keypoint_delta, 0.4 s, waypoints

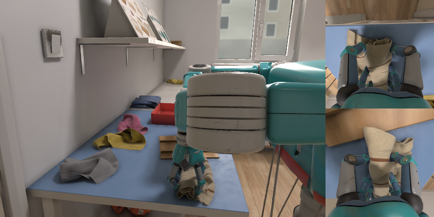R 86 353 672, 0 100 -1, 57 -1 -82, 55, tips 0 -32 123, 30 0 122, 0 36 123, -33 0 123. L 68 357 553, 0 100 0, -83 0 -56, 57, tips 0 33 122, 35 0 122, 0 -37 123, -38 0 123. Base. Camera 371, 0 24 97, 100 0 0

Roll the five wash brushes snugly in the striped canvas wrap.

R501502500509499488492499512t500510497i486500496m500484496r515500495 L501500500514500509485500489t500489498i483500496m500518496r518500496 B500500500
